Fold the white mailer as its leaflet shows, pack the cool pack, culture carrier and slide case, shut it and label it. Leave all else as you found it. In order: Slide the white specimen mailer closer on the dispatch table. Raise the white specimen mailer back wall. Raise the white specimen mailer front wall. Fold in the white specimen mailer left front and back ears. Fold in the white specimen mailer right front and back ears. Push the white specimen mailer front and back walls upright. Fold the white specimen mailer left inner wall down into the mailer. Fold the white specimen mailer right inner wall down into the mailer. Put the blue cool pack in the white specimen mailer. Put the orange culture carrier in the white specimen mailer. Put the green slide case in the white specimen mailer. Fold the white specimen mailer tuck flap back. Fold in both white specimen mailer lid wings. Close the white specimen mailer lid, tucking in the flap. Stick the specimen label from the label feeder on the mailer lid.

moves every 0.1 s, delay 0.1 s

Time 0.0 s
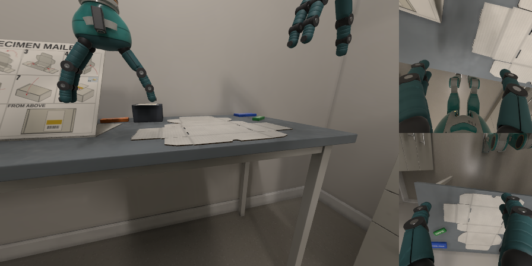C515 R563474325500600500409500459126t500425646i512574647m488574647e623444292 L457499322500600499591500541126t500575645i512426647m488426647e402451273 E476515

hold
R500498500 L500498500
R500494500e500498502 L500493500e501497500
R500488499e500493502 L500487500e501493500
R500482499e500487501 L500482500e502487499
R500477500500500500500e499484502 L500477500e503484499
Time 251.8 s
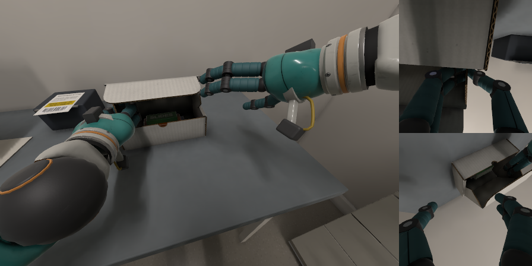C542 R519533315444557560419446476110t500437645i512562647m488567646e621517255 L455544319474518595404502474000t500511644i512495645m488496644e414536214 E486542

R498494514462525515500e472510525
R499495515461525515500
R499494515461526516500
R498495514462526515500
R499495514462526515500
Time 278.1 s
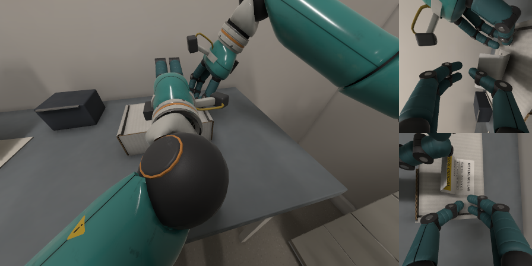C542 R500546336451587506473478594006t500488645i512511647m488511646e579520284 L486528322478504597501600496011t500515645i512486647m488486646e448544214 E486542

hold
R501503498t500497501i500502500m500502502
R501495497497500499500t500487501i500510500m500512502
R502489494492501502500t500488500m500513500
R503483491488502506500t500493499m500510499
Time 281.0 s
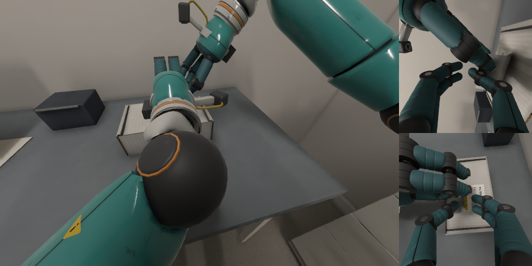C542 R493535326442581487479500598021t500481646i512518647m488519646e574520285 L486528321478504597501600496008t500512644i512488646m488488646e448544214 E486542

R499501498t500505500i500495500m500496500 L493498481t500488495i500510496m500510497
R498500497t500505500i500495500m500496500 L489498480498500499500t500486494i500511496m500511496
R498500497t500505500i500494500m500496500 L484499488489503495500t500506504i500496503m500496503e489501490
R498500498t500505500i500494500m500496500 L481501498479505490500i500493503e489499503
R499501499t500505500i500494500m500496500 L480503502474507487500e490497514
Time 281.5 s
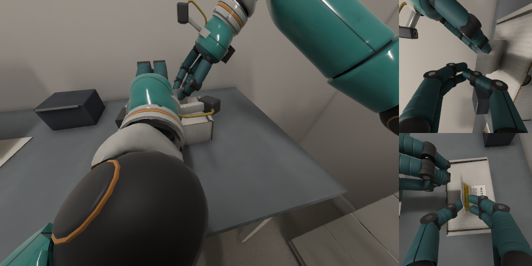C542 R493535325442581487479500598007t500488646i512511647m488514646e574520285 L481527313480512597504599489000t500504642i512495644m488495644e444545207 E486542

Rt500505500i500495500m500495500 L481503504474508487500i500497501m500497501e491495522
Rt500504500m500495500 L484503507474508487500e494492531
Rt500501500i500498499m500499500 L485503511473507487500t500501500e497488539
Rt500508496i500493497m500495498 L486505514473507487500e498485543
Rt500516491i500487493m500490495 L487506515473508487500
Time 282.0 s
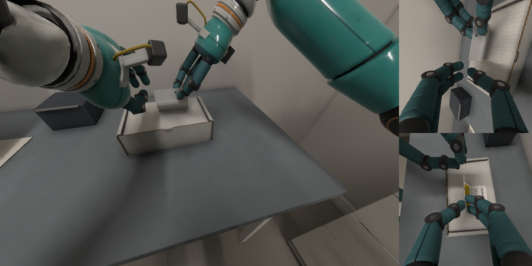C542 R493535324442581487479500598000t500492646i512506648m488509647e574520285 L471529316501559581522579443006t500512646i512489647m488489647e439542220 E486542

Rt500521488i500483491m500485493 L488507516473508487500
R500499500m500486493 L489507517473507487500
Ri500483491 L491509517474507487500
L495512516476507488500e493474535
L500521510485504492500e489485516
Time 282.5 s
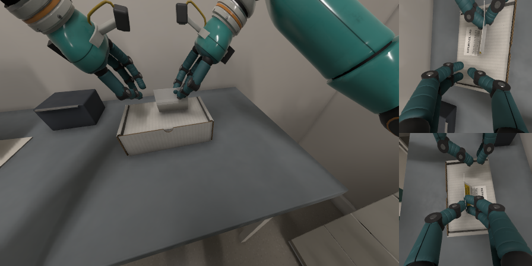C542 R492536324443581487479500598000t500494645i512505647m488508646e574520285 L465534324529587541526534410007t500512646i512489647m488489647e439530243 E486542

L503528504e494501497
L503523500
L502513500500500500500
L500507501
L500507500
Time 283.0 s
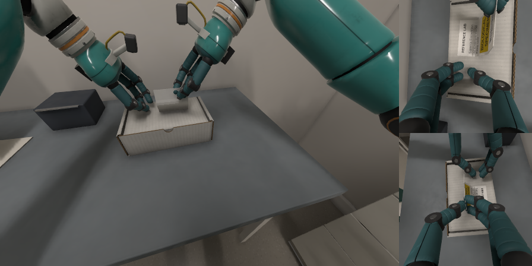C542 R492536324442581487479501598000t500494645i512505647m488507646e574520285 L466545327536589528525520405007t500512646i512489647m488489647e436528246 E486542

L500506499
hold
hold
hold
hold
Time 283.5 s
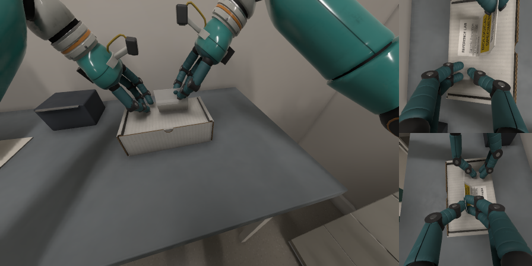C542 R492536324442581487479501598000t500494645i512505647m488507646e574520285 L466545327537589529524520405006t500512645i512489647m488489646e436528245 E486542

R499499501
hold
R500499501
Lt500501501
hold
hold
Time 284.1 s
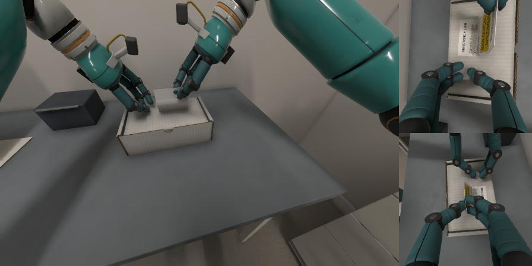C542 R492536324442581487479501598000t500494645i512505647m488507646e574520285 L466545327536589529524520405006t500512645i512489647m488489646e436528245 E486542

R499499502 L500506500t500502501
R499498504
R499497505 L500507500m500500502
R499497505 L500508500
R499497505
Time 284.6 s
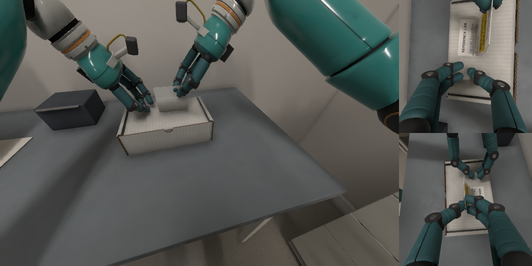C542 R492535326442581487479500598000t500495645i512505646m488507646e573519286 L466545327537589529524521405006t500512646i512489647m488489646e436528245 E486542

R499498506 Lt500502500
R498498506
R498497506 Lm500498501
R499496505
R500495504
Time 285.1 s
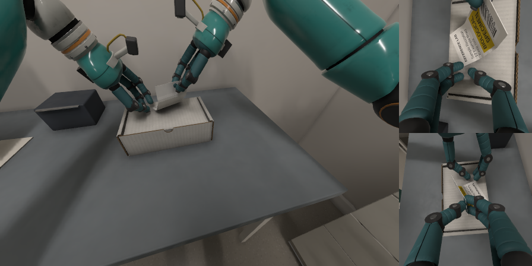C542 R491533328442581487479501598000t500495645i512505646m488508646e572518288 L466545327536589529524521405007t500513645i512489647m488490646e436528245 E486542

R500495504
R499496505
R499496504 Lt500501501m500498502
R499496504 Lm500497502
R499496504
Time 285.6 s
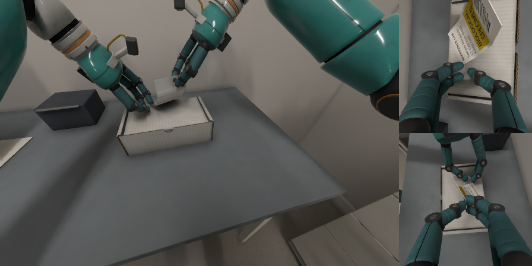C542 R491531330442581487479501598000t500495645i512505646m488508646e571516289 L466545327536589529524521405006t500512645i512489647m488489646e436528245 E486542

R499496504
R499496504 Lt500502501
R499496504
R499495504
R499495505 Lt500502502
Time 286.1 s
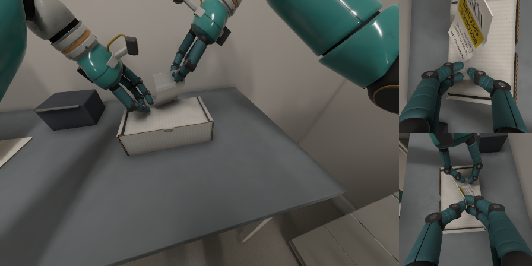C542 R491528332443581487479501598000t500495645i512505646m488508646e570514291 L466545327536589529524521405006t500512645i512489647m488489646e436528245 E486542

R499496505 Lm500497503
R499496504
R499496504
R499496505
R499496505 L500509500
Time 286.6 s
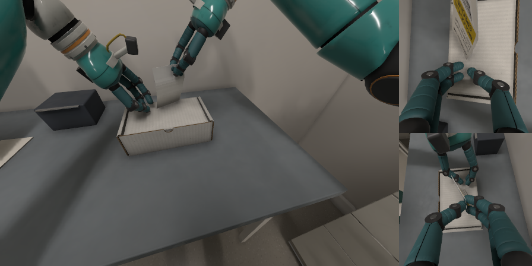C542 R490526334442581487479500598000t500495645i512505647m488508646e569512293 L466545327536589529524521405006t500512646i512489647m488489647e436528245 E486542

R499496504 Lm500496502
R499497504
R499497505 Lt500503500
R499496505
R500496505
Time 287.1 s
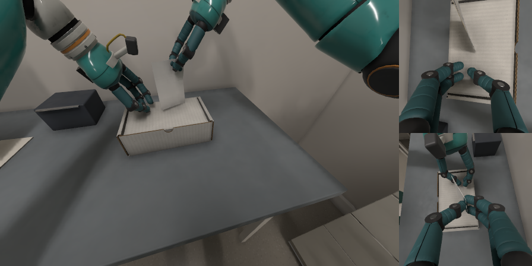C542 R490523336442581487479501598000t500495645i512505647m488508646e568510294 L466545327536589529524521405006t500512646i512489647m488489647e436528245 E486542

R500496504 Lm500495502
R499496503
R499496502
R500495500t500518490i500482491
R500496500 Lm500495502
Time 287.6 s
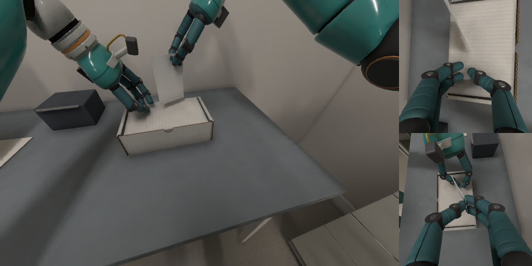C542 R490521337442581487479501598000t500495645i512505647m488508646e567508296 L466545327536589529524521405006t500512645i512489647m488489646e436528245 E486542

hold
Lm500494502
hold
hold
Lm500495503
Lt500503502
R500502501
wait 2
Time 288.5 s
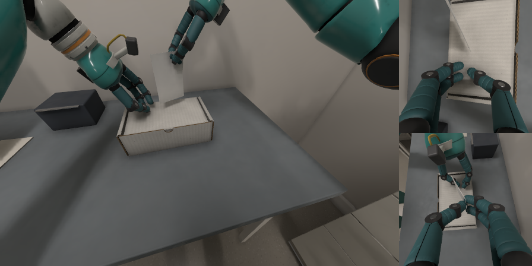C542 R490520337442581487479500598000t500495645i512505647m488508646e567507296 L466545327536589529524521405006t500512645i512489647m488489646e436528245 E486542

hold
R500502496508503502500 L497498500m500495503
R500503491516507505500 L496488501
R501503488519508507500 L497481503499499502500
R501502488520508507500 L498481502498499503500t500499499m500503499
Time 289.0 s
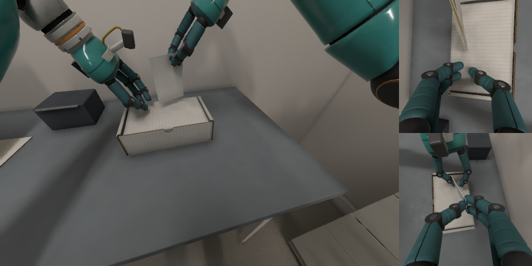C542 R489521335438579504485484598000t500495645i512505647m488508646e571513292 L465541327536589528525520405011t500514647i512489647m488484649e436527246 E486542

R500504488519508506500 L498484503497499503500t500498499m500504498e494487513
R500505489519508507500 L498487503497499503500e489486512
R501508489518508509500 L499493502e491491507
R503511487517508511500 L500498501m500501499
R504512487517508511500
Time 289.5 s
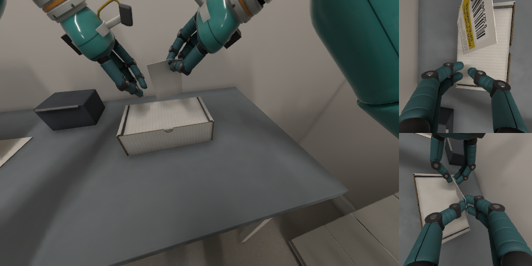C542 R490523329431561540505449586000t500495645i512505647m488508646e581527275 L464535328531592525525517405008t500513646i512489647m488488647e432521253 E486542

R503511488517508511500
R503512488517508511500
R503512489516507511500
R502507493510505507500
hold
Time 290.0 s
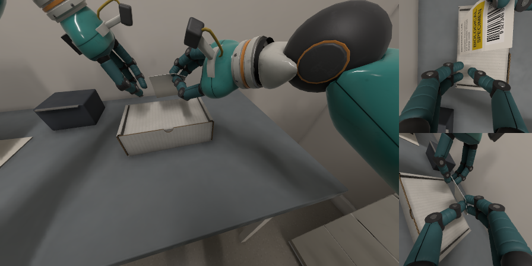C542 R492528323429531564527429565000t500495645i512505647m488508646e585541246 L464534328531592525525517405007t500513646i512489647m488489647e432521253 E486542

L500501500
hold
hold
hold
L500501499
R501501499 L500502499
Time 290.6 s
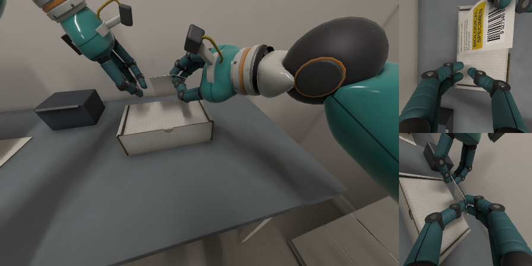C542 R491528323430530565529429564000t500495645i512505647m488508646e584542243 L464534328531592525525517405007t500513646i512489647m488489647e432521253 E486542

L500501499
hold
hold
L500501500
R500503500
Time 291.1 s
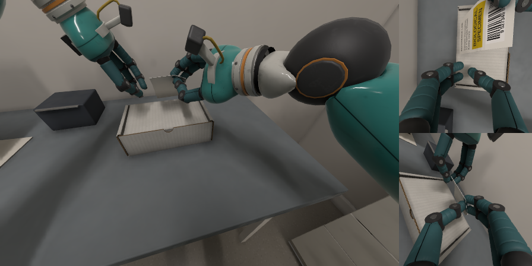C542 R492528323430530565529429564000t500495645i512505647m488508646e585542242 L464535328531592525525517405007t500513646i512489647m488489647e432521252 E486542

R500509499
R501513498
R501512496501500500500
R501511494
R502511493501500500500t500517491i500481490m500486493
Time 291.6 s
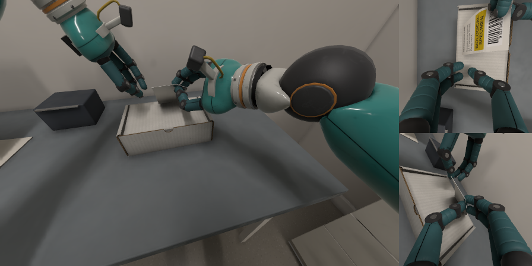C542 R492533322430529565528428563000t500495645i512505647m488508646e586543239 L464535328531592525525517405007t500513646i512489647m488489647e432521252 E486542

R502511493 L504501501499500501500
R502512493 L510503504499500502500e498494505
R502512493 L514503506499500502500e498491507
R502512494 L515503506498499502500e504493508
R501513496499500500500 L516504506498499502500
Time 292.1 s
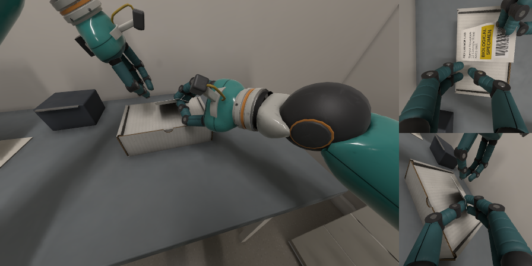C542 R493540318430529565529428563000t500495645i512505646m488507646e588543233 L468536330529593523525516405007t500513646i512489647m488489647e432519254 E486542

R501514498497500500500 L516504506498500502500
R500509499 L512502505499500502500
R500504500499500499500
L501501500
hold
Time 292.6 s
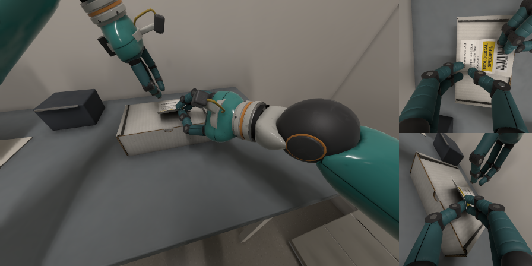C542 R494544317430531564528429565000t500495645i512505646m488507646e588543231 L474537332526594521525515404007t500513646i512489647m488489647e436516258 E486542

hold
hold
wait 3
L509505503
L517510505
R500500500 L517513505
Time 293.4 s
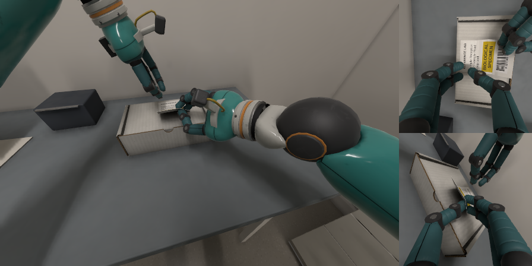C542 R493544317430531564528429565000t500495645i512505646m488507646e588543231 L476538332526594521525514404007t500513646i512489647m488489647e437516258 E486542

L513515504
L507514502
L502510501
L500509500
L500510500
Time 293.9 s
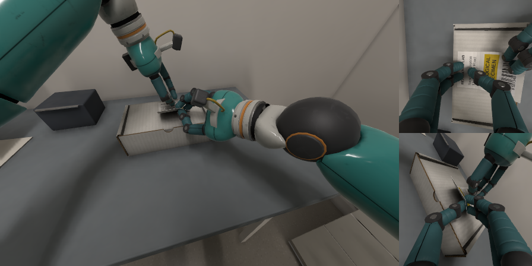C542 R493544317430531564528429565000t500495645i512505646m488507646e588543231 L481545334526594521525515404007t500512646i512489647m488489647e441517258 E486542

L500510500
hold
hold
hold
Rt500501500i500503500m500506500 Lm500501501
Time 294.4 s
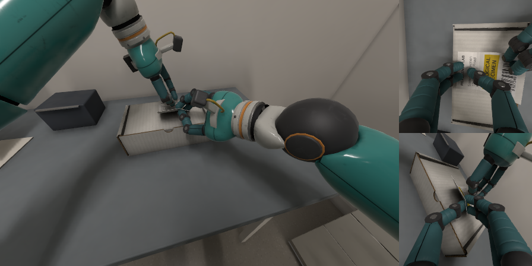C542 R493544317430531564528429565000t500495645i512505646m488507646e588543231 L482545334526594522525515404006t500512645i512489647m488488646e441518258 E486542

Rt500501500i500506499m500506499
Rt500500499i500507499m500506499 Lt500502501m500501502
Rt500500499i500507499m500506499
Rt500500499i500510501m500509500 L499510500
R500499501t500501500i500511502m500509501
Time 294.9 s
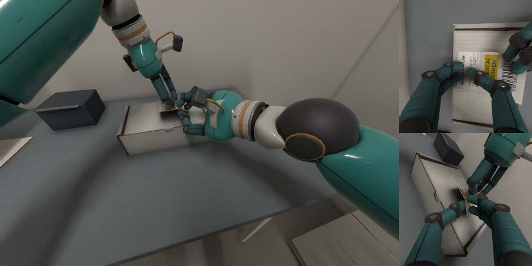C542 R493544317430531564528429565001t500494645i512511645m488514645e588543231 L481545335526594522525516404006t500512645i512489647m488489646e441518258 E486542

Ri500508502m500506501
Lm500499502
hold
Lt500501502
Lm500498502
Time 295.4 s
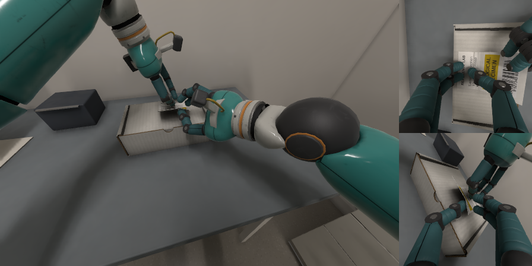C542 R493544317430531564528429565010t500495645i512522648m488522645e588543231 L481545335526594522525516404006t500513645i512489647m488490646e441518258 E486542

hold
Lt500501501
hold
R500500502
Lm500498501
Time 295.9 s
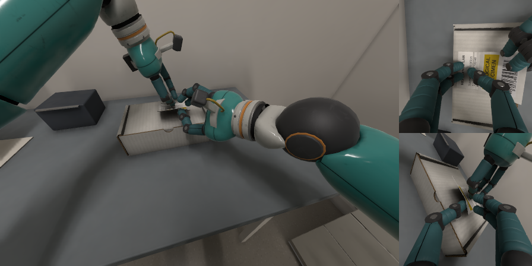C542 R493544317430531564528429565010t500495645i512522648m488522645e588543231 L481545335526594522525516404006t500512646i512489647m488489647e441518258 E486542

hold
Lt500502500
hold
hold
Lt500502501
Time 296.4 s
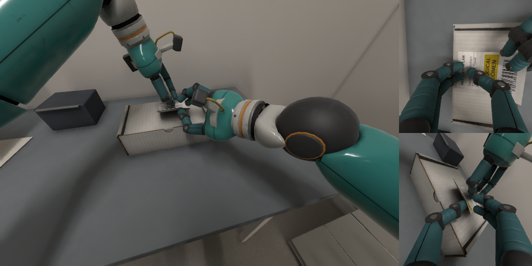C542 R493544317430531564528429565010t500495645i512522648m488522645e588543232 L481545335526594522525516404006t500512645i512489647m488489646e441518258 E486542

hold
R501500499 Lm500497502
R502499497
R502498495
R502498494t500501499
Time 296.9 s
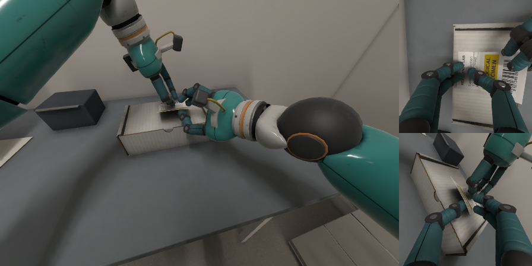C542 R494544317430531564528429565011t500494646i512522648m488522645e588543231 L481545335526594522525516404006t500512645i512489647m488489646e441518258 E486542

R499500502 L500500501500500500500
hold
L500501501m500497502
Lt500499500m500499501
Lm500499500
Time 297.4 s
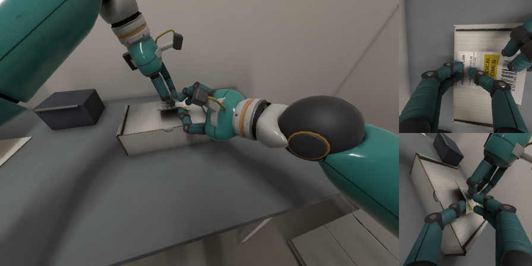C542 R494543317430531564528429565011t500494645i512522648m488522645e588543231 L482544335526594522525516404008t500514646i512489647m488488648e441517258 E486542

hold
hold
L499508499
L499513499499499500500t500500499m500501499
L499513499498499500500
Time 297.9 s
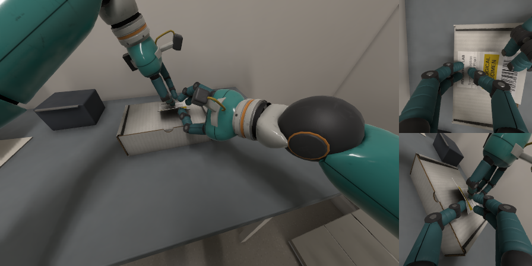C542 R494543317430531564528429565011t500494645i512522648m488522645e588543231 L482545335526594523525516404007t500512646i512489647m488487647e441518258 E486542

R500501500 L499513499m500502500
Li500501499m500501500
R500500500 L499513498t500497499i500504498m500503499
R501500499 Lt500492497i500507497m500507498
R501500497 Lt500488495i500510496m500511497
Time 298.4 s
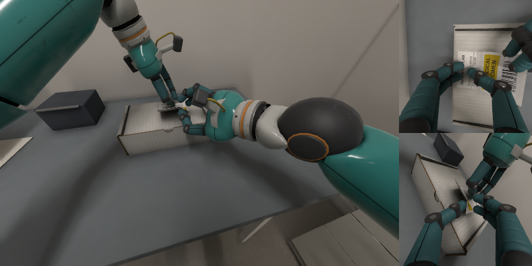C542 R494544316430531564528429565011t500494645i512522648m488522645e588543231 L482545335526594523525516405007t500512644i512490646m488486646e441518258 E486542

R502500496 Lt500487494i500510496m500513496
R502501495 Lt500492496i500507497m500511497
R502502496 Lt500496499i500504499m500505501
R501501497 Lt500510505i500493503m500495505
R501500498 Lm500494506
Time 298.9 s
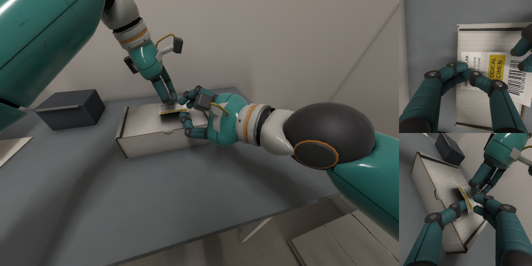C542 R495544314430531564528429565011t500494645i512522648m488522645e589543228 L481546335526594523525516405000t500503641i512496644m488494641e441518257 E486542

Lm500492507
Lt500509504m500490508
Lt500510504m500488508
R500500500499499500500t500487500i500496499m500496501 Lm500487507
R500498501495497496500t500479500i500501499m500501501 Lt500509503m500486507
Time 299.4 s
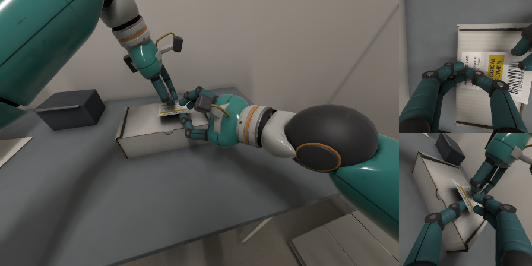C542 R495544314430531564528429565011t500494645i512522648m488522645e589543228 L481545335526594523525516405000t500508644i512489646m488495644e441518258 E486542

R500497502491495492500t500478499m500501501 Lt500509503m500485507
R500497502489495490500t500483499 Lt500510503m500484507
R500497501489494489500t500493499 Lm500482507
R500498503489494488500t500498500 Lm500481507
R500498505489494488500t500501501 Lt500509503m500480507
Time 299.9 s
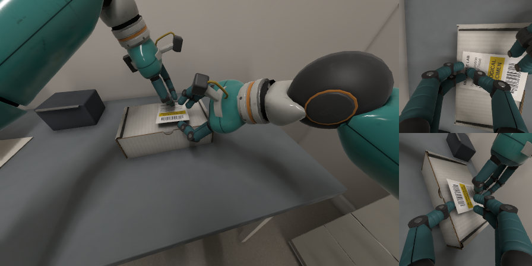C542 R495543314431549553513437576034t500471644i512522647m488522647e591541242 L481545334526594522525516405002t500511644i512489646m488494645e441518258 E486542

R499498505489494489500t500501501 Lt500509504m500479507
R498498505489495489500t500504501 Lm500478507
R498499505489495489500t500504500 Lt500510504m500477507
R498500506490494489500t500504500
R498500506490494489500 Lt500511504m500476507
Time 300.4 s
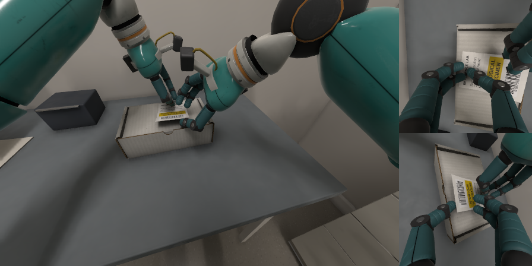C542 R495543316440572534493453588031t500474645i512523647m488522647e587534263 L481545334526594522526516405003t500511645i512489646m488493645e441518258 E486542

R497500505489495489500 Lm500475507
R497501504489495489500
R497502503490495490500 Lt500511504m500475507
R499501501494497494500 Lt500512504m500476507
R501500499 Lm500476507
